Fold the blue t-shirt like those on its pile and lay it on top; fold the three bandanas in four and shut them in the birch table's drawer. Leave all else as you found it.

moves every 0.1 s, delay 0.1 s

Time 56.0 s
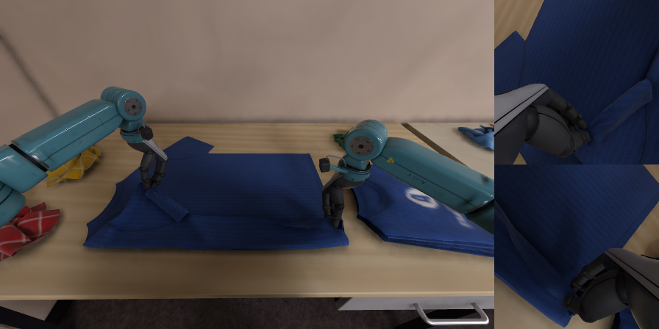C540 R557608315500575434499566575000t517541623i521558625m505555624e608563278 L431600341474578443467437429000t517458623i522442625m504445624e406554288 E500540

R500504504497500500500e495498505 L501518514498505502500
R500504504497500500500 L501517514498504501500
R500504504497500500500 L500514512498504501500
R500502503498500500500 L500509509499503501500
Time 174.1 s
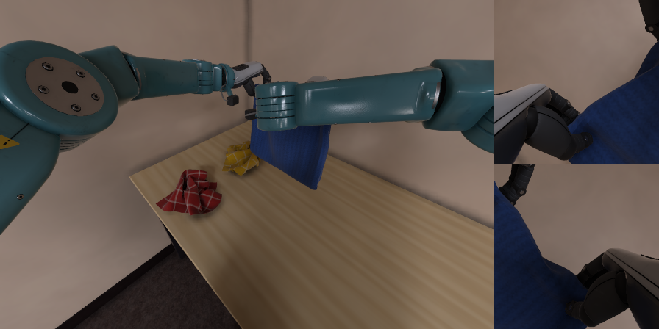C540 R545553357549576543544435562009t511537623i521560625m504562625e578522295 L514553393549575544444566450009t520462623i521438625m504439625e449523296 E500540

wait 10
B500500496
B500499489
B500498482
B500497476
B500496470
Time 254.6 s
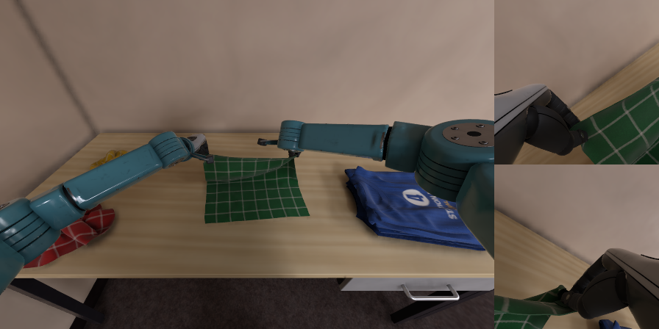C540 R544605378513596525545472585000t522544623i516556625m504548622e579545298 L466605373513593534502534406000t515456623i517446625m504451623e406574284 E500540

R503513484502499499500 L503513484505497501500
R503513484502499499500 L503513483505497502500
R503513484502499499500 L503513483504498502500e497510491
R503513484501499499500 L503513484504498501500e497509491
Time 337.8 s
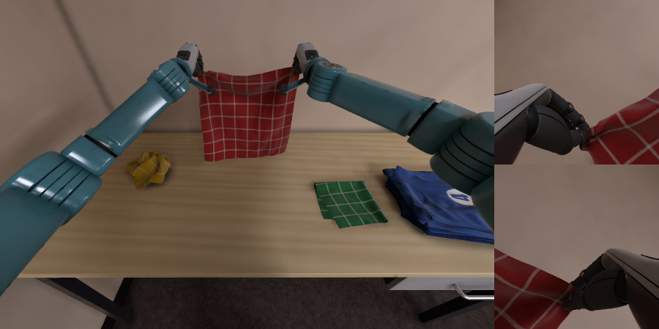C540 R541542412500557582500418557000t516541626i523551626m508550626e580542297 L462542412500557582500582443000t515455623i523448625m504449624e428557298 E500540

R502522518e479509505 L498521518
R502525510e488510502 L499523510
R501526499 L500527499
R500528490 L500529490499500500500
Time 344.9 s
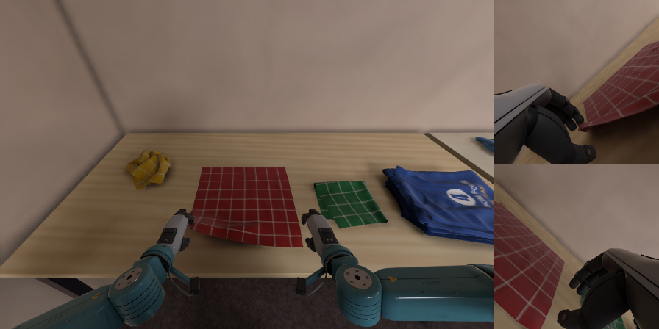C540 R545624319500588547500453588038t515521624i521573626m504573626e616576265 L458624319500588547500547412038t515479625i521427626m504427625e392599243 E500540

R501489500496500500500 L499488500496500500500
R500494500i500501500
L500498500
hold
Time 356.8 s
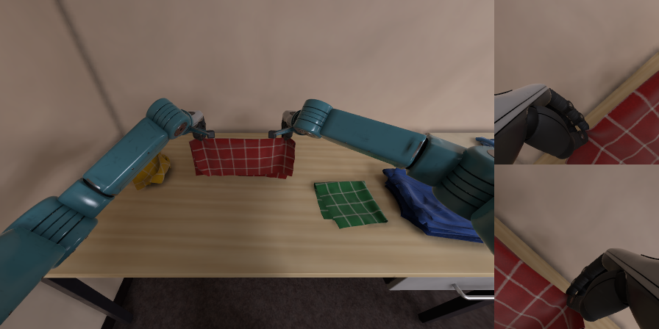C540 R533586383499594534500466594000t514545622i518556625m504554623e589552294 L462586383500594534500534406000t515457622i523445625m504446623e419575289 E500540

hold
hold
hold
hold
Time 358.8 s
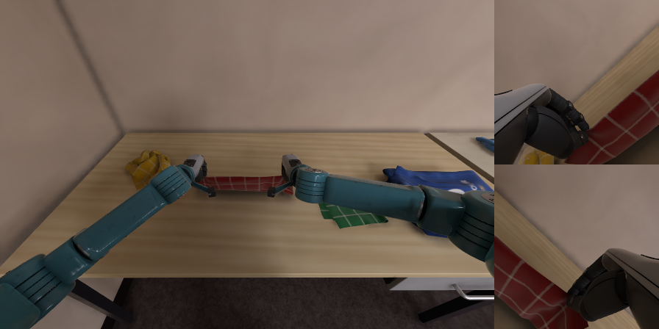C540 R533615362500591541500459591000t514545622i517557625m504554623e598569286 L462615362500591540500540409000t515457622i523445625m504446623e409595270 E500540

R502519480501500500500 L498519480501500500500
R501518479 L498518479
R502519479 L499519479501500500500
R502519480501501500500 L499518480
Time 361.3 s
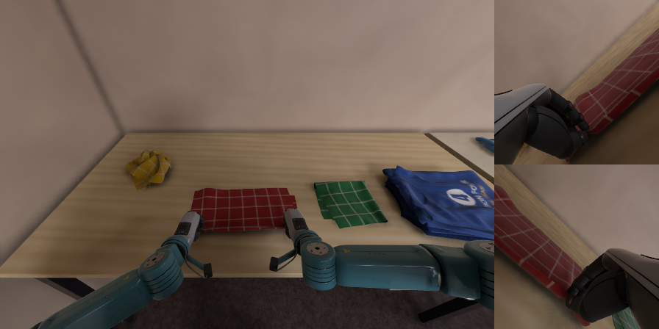C540 R533637330500594533500467594006t515538623i520558625m504559625e603582275 L462638329500590544500544410000t515457622i523446625m504446623e401605244 E500540

R500495504491500500500t500490502i501505501m500504501
R499495504491500500500t500491500i501508500m500507500
R499495504492500500500t500499500i500502500m500501500 Lm500506498
R500496503492500500500t500495500i500506500m500506500
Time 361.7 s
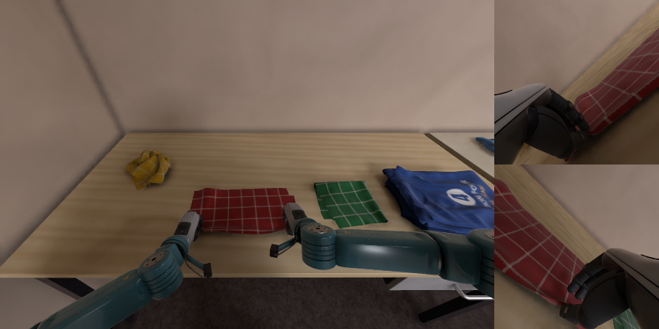C540 R533635331501597522500478597022t515528624i521565625m504565625e603578277 L462638329500590544500544410000t515457622i523446625m504446623e401605244 E500540

R500495503492500500500t500498500i500502500m500502500
R500496504491500500500t500494500i500506500m500506500 Lt503480491
R500497504491500500500t500498500i500501500m500501500
R500498504492500500500t500496500i500504500m500504500 Lm501506497
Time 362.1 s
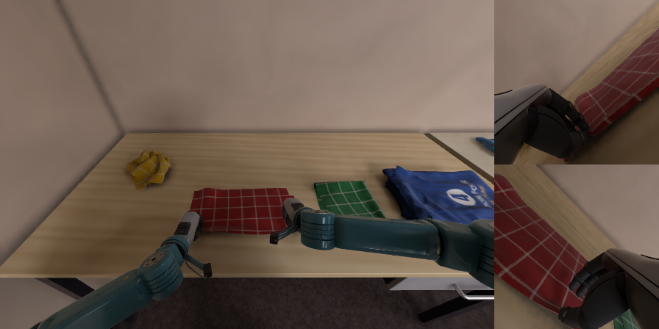C540 R533634332501600509500491600031t515524624i521570625m504570625e602575280 L462638329500590544500544410000t515456622i523446625m504447624e401605244 E500540

R500498503492500500500e498491506 Li496517493
R500498503
Li498518492
hold
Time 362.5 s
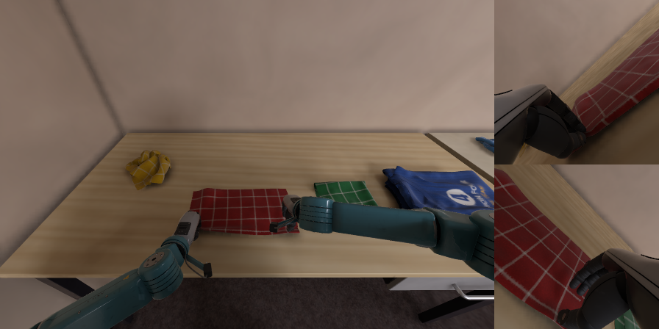C540 R533633333501600503500497600035t515522624i521572625m504572625e602573281 L462638329500590544500544410000t511457622i517445625m504447624e401605244 E500540

hold
R500501497
R499502495t500501500 Lt506479491
R499503492i500499500m500499500
R499503491i500498500m500498500
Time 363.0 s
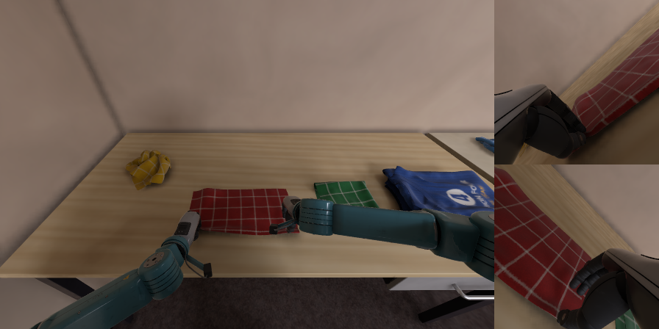C540 R533634331501600503500497600035t515522624i521572625m504572625e602574281 L462638329500590544500544410000t512457622i517445625m504446624e401605244 E500540

R499504491t500504500
R499505493t500501500
R500508496
R500510498
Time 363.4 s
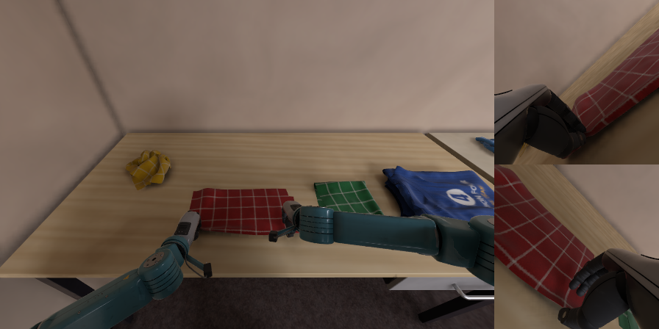C540 R533636328501600503500497600031t515524624i521570625m504570625e602575280 L462638329500590544500544410000t511457622i517445625m504446624e401605244 E500540

R500509500
R500506500
R500503500
hold
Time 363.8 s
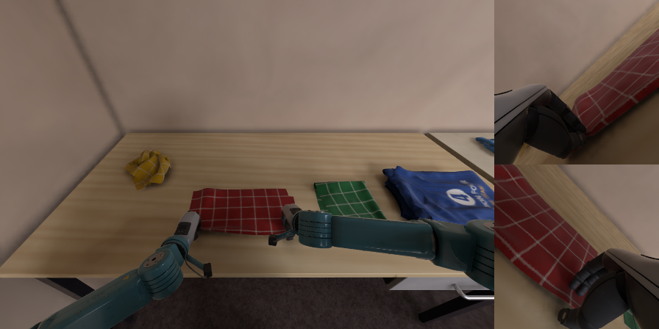C540 R533639328501600503500497600032t515524624i521570625m504570625e602577279 L462638329500590544500544410000t511457622i517445625m504446624e401605244 E500540

hold
Rt500502500i500498500m500498500
R500500499t500504499
R500500498t500502500m500498500
R500500498t500503500i500498500
R500500498t501511498i500493499m500496499
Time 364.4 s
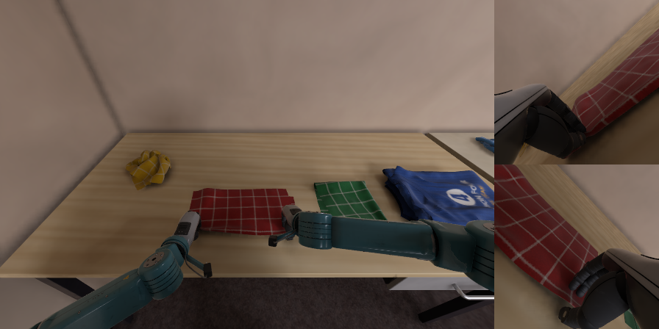C540 R533639327501600503500497600027t515526624i521568625m504568625e602577279 L462638329500590544500544410000t511457622i517445625m504446624e401605244 E500540

R500500498t500503500i500496500m500495500
R500500498t500502500i500496500m500495500
R500500498t500501500i500498500m500499500
R500500498t501512497i500492498m500497499
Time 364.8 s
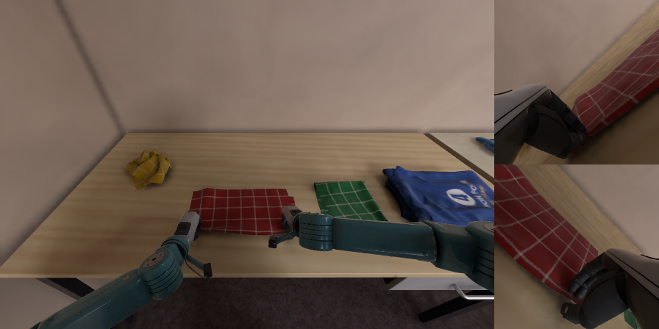C540 R533639326501600503500497600017t515531624i521563625m504563625e602577279 L462638329500590544500544410000t511457622i517445625m504446624e401605244 E500540

R500500498t500502500i500496500m500495500
R500500498t499500501m500496500
R500500498t499498502i500499501m500496500
R500500498i500498500m500497500
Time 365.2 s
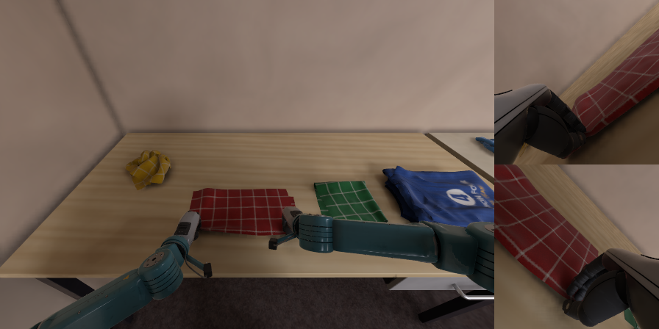C540 R533639326501600503500497600009t515535624i521559625m504559625e602577279 L462638329500590544500544410000t511457622i517445625m504446624e401605244 E500540

R500500498t500503500i500496500m500496500
R500500498t500504500i500496500m500496500
Rt500504500i500496500m500495500
R500500499t500504500i500496500m500495500
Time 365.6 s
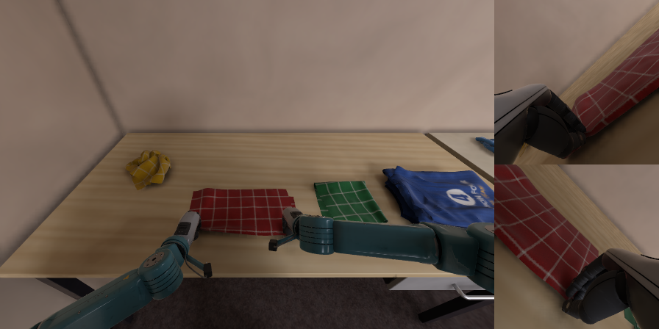C540 R533639325501600503500497600001t515538624i521554625m504554625e602577278 L462638329500590544500544410000t511457622i517445625m504446624e401605244 E500540

Rt500504500i500496500m500495500
Rt500504500i500495500m500495500
Rt500505500i500495499m500495500
Rt500506500i500495499
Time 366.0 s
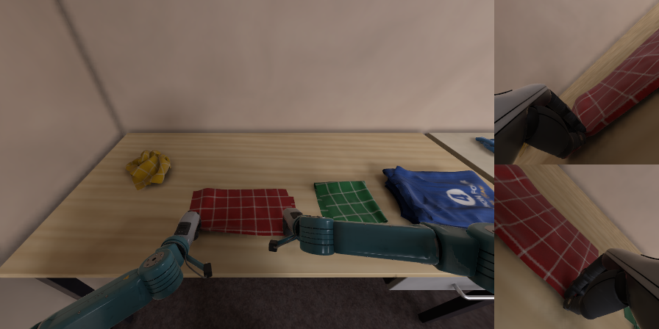C540 R533639325501600503500497600000t515541625i521552626m504549625e602577278 L462638329500590544500544410000t511457622i517445625m504446624e401605244 E500540

hold
Rt501508497i499494498m501497499
Rt501517494i498487495m501494497
Rt503528489i497482492m501491495
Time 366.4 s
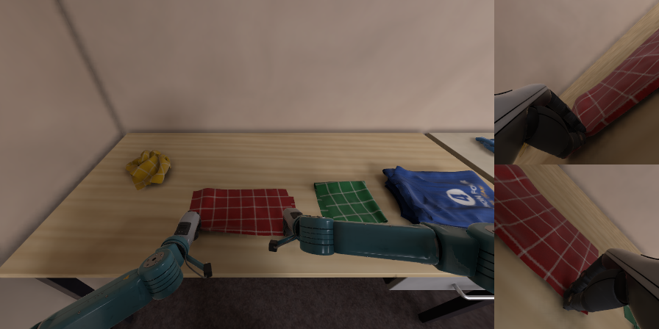C540 R533639325501600503500497600000t515542625i521550625m504547626e602577278 L462638329500590544500544410000t511457622i517445625m504446624e401605244 E500540

Rt504532486i497479490m501490494
Rt504531486
Rt504530486
Rm502492495
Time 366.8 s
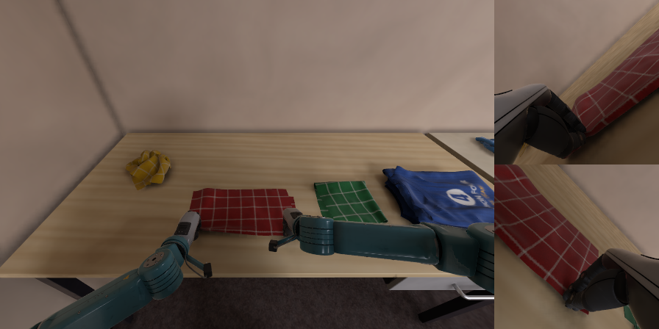C540 R533639325501600503500497600000t513545625i522548625m503546625e602577278 L462638329500590544500544410000t511457622i517445625m504446624e401605244 E500540

hold
hold
hold
Rt503530486
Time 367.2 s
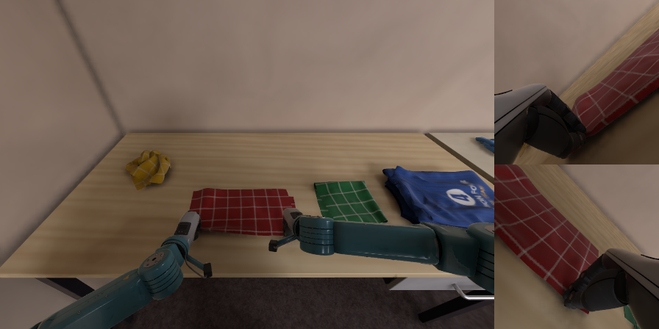C540 R533639325501600503500497600000t516544625i522549625m507546625e602577278 L462638329500590544500544410000t511457622i517445625m504446624e401605244 E500540

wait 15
R500498500498500501500t503528488i496483492m498493496
R500495500497500501500t501518493i497489495m498496497
R501491501496500500500t500501498i499501499m498504500e500490506
R500490502494500499500t500500499i499500500
R500493505494500500500t500494499i500504499m499507500
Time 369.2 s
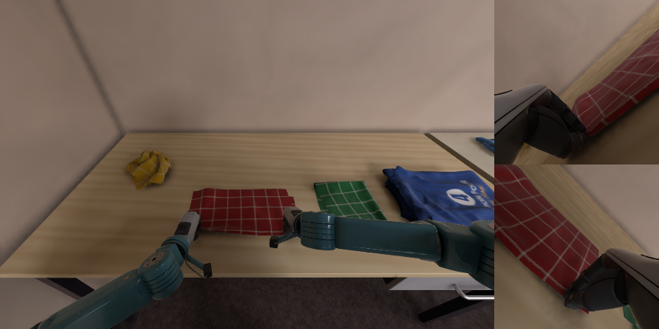C540 R533636325500600498500502600000t515543625i521552626m505548625e602574280 L462638329500590544500544410000t511457622i517445625m504446624e401605244 E500540

R499497509495500500500t500497500i499501500m499505501
R500500511496500500500t500493500i500508501m499508501
R499501511496500500500t501489500i500512500m500512500
R499505507t500484500i500512499m500511499
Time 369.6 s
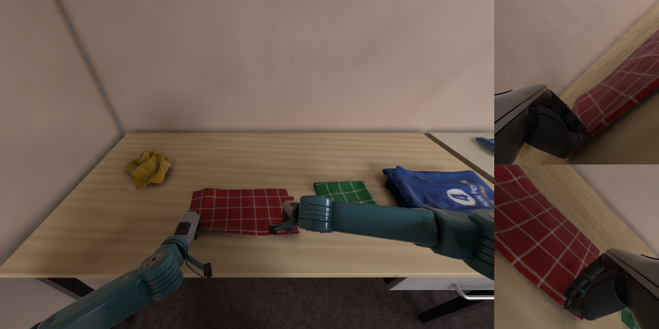C540 R533635328500600491500509600003t515538624i521556626m504555625e601573282 L462638329500590544500544410000t511457622i517445625m504446624e401605244 E500540

R500509503t500482500i500514499m500513499
R501510500t500486500i500514500m500514500
R500507499
hold
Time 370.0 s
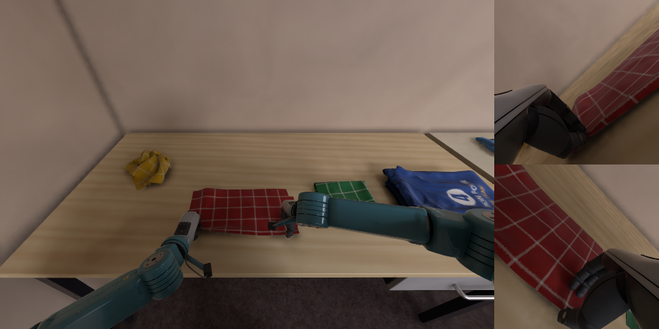C540 R533638329500599490500510599038t515519624i521573625m504572625e600574282 L462638329500590544500544410000t511457622i517445625m504446624e401605244 E500540

R500502500
Ri500502500m500502501
hold
Ri500503500
Rm500502501
hold
Ri500503501m500503501
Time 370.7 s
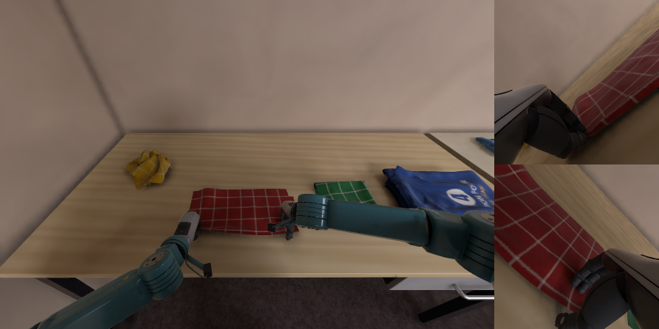C540 R533638329500600490500510600044t515517624i521576625m504575625e600574282 L462638329500590544500544410000t511457622i517445625m504446624e401605244 E500540

R501501498
R501502497
R501502496
R501502495i500501500
R501502495
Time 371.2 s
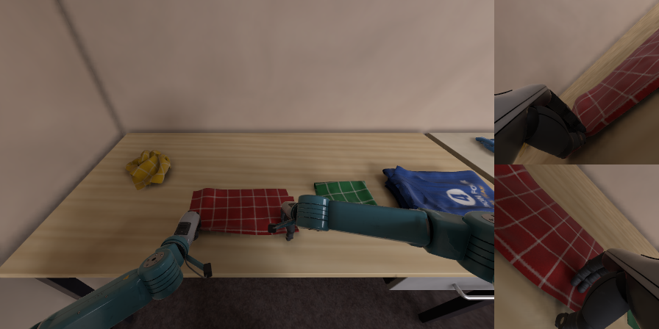C540 R533638328500600491500509600046t515517624i521579626m504578626e601574282 L462638329500590544500544410000t511457622i517445625m504446624e401605244 E500540

R502502495i500499500
R502502495i500498500
R502502494m500499500
R501502494i500498499
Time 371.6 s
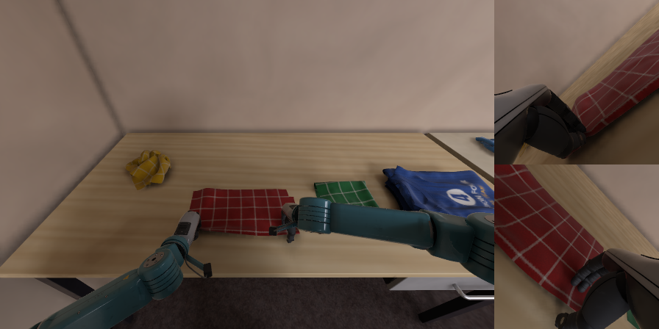C540 R533638327500600490500510600046t515517624i521578626m504578626e601575281 L462638329500590544500544410000t511457622i517445625m504446624e401605244 E500540

R501502495i500498499
Rm500499499
R500502498
Rm500499500
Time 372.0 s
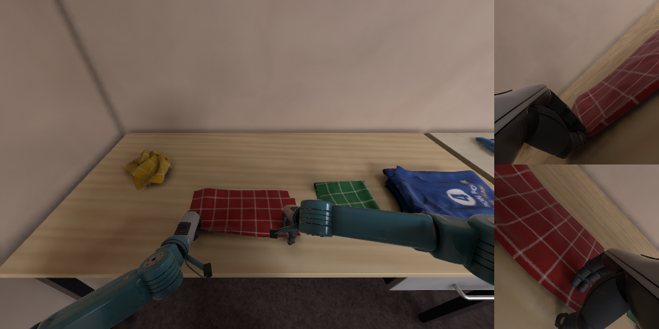C540 R533638325500600490500510600044t515517624i521576625m504577625e602575280 L462638329500590544500544410000t511457622i517445625m504446624e401605244 E500540

hold
Ri500501501
R500499499500500500500t500502500i500499500 L500500500499500500500t506483493i503517493m500506498
R500494500501500500500t500507499i500497500m500498500 L500499500498500500500t505492497i503509496m500503499
R500490501502500500500t500502500i500499500m500499500 L500497500498500500500t503507501i502497499m500494500
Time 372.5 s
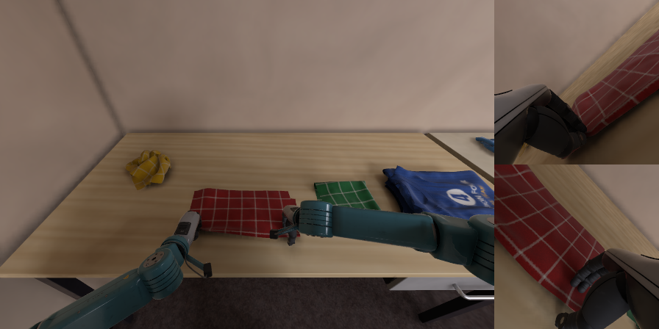C540 R533637325500600491500509600041t515519624i521575625m504576625e602575280 L462638329500590543500543410000t514457622i521445625m504446625e401605244 E500540

R500488501503500500500t500505500i500496500m500498500 L500495500497500500500t501514502i500490500m500490500
R501490502t500498500i500500501 L500494500496500500500t502512502i500493500m501493500
R501492503502500500500t500499500m500499500 L500492500496500500500t501509502i500493501m500495501
R500493504i500501500m500499500 L500490500496500500500t500505501i500496501m500496501
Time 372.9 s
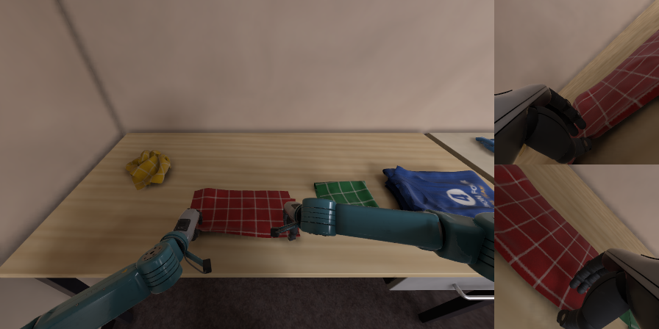C540 R534633326500600495500505600039t515520624i521574626m504574625e603573280 L462634329500593538500538407018t515470624i521437625m504437625e400604246 E500540

R500492504501500500500i500499499e501493502 L500490500496500500500t500504500i500496500
R500492505501500500500t500502500i500497499e501493502 L500490500495500500500t500505500i500496500m500495500
R501493504502500500500t500506499i500495499m500499499e501495501 L500490500495500500500t500505500i500495500m500494500
R501495503t500501500i500499500m500499500 L500493500t500504500i500496500
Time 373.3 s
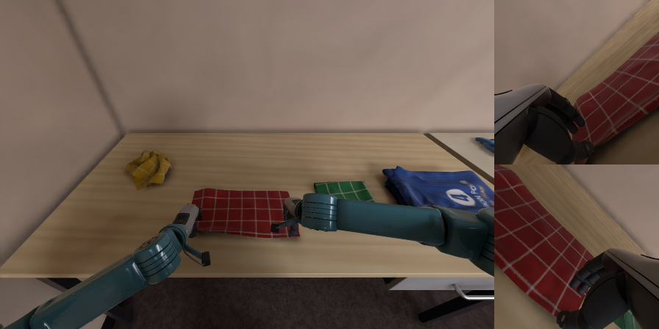C540 R534630328500600497500503600033t515523624i521570625m504573625e603571281 L462631329500595532500532405029t515475625i521431626m504431625e400603250 E500540

Rt500504500i500498500m500498500 L500496500
Rt500498501i500502501m500499501
hold
hold
R500499508 L499498507498500500500
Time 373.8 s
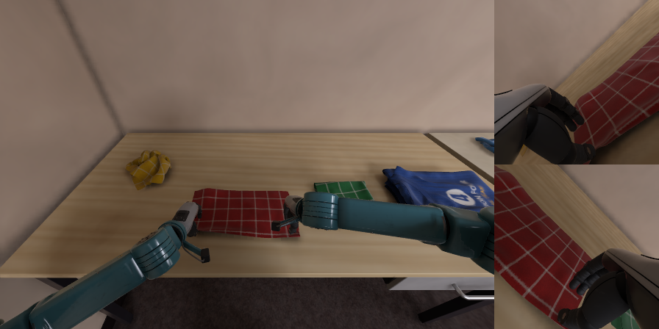C540 R534630328500600497500503600035t515522625i521572626m504572626e603571281 L462630328500595531500531405032t515476624i521430625m504429626e400602250 E500540

R500497516501500500500t500501500i500499500m500499500 L497496516495500500500
R501494526 L496494527493500500500
R502493533502500500500t500502500i500498500 L496492534492500500500
R502491536t500501500i500499500m500499500 L495490537491500500500
